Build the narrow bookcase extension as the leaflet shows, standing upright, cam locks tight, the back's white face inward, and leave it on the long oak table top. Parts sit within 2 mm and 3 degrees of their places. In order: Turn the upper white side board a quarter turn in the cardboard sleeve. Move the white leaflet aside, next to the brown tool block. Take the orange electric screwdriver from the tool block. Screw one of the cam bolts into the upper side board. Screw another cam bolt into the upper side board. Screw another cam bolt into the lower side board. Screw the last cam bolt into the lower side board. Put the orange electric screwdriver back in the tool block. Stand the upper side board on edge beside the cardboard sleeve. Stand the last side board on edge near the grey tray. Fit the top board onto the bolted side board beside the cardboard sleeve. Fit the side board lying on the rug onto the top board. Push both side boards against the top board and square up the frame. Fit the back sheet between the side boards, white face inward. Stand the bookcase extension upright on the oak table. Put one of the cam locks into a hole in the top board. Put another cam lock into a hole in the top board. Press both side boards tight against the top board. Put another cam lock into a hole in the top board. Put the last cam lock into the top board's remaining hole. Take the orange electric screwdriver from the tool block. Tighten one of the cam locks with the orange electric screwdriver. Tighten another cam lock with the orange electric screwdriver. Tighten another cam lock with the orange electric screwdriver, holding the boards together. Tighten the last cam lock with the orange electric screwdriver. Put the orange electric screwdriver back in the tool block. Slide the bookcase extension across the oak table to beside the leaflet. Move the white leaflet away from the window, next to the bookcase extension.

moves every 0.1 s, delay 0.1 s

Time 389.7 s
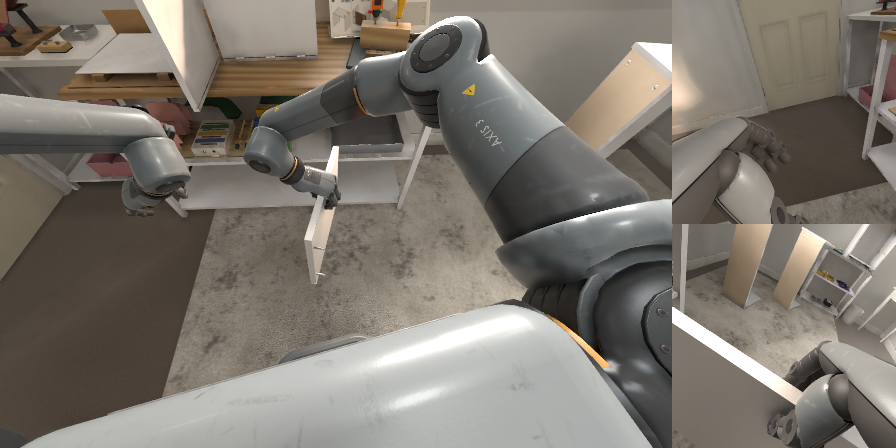C557 R494631356502599517599500489012t517533623i525562625m506560625r486559621e535540325 L398613340491591541598500521060t517492624i527415625m506415625r484415621e394517267 E486557

R500478499e501476500 L500481499e500479498
R500478499e501476500 L500481499e499480498
R500480499e501477500 L500483499e500480500
R500483499e500479500 L500487499e501480502
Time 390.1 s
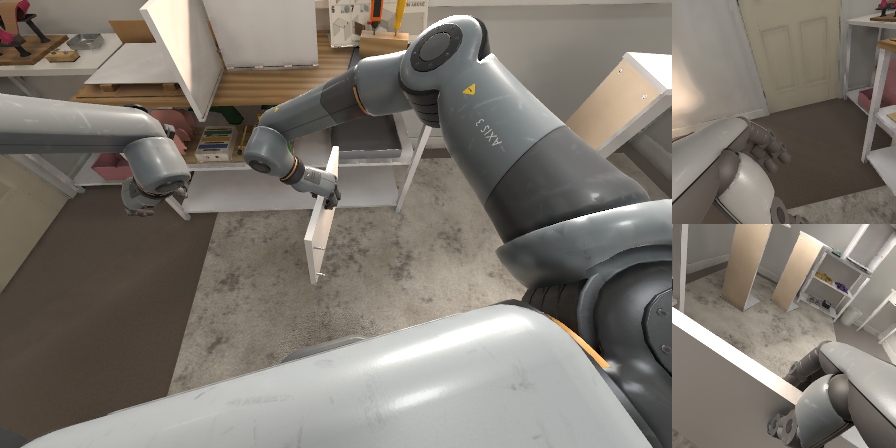C557 R494631356502599517599500489012t517533623i525562625m506560625r486559621e535540325 L398613340491591541598500521060t517492624i527415625m506415625r484415621e394517267 E486557

R500487499e501483500 L501490499e500485501
R500490499 L501493499e500491499
R499493499 L500497499e500495498
hold
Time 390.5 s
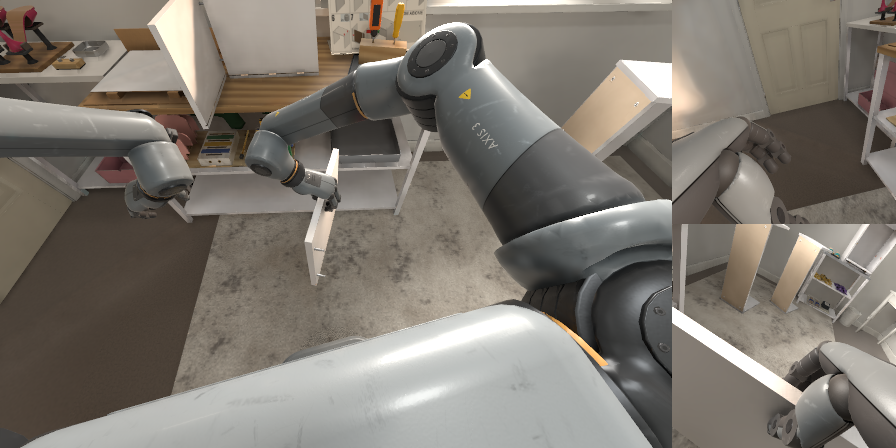C557 R494633356502599517599500489012t517533623i525562625m506560625r486559621e535540325 L398615340491591541598500521060t517492624i527415625m506415625r484415621e394517268 E486557

hold
hold
R500495499 L500498499
R501492499e502490500 L500495499e499494498
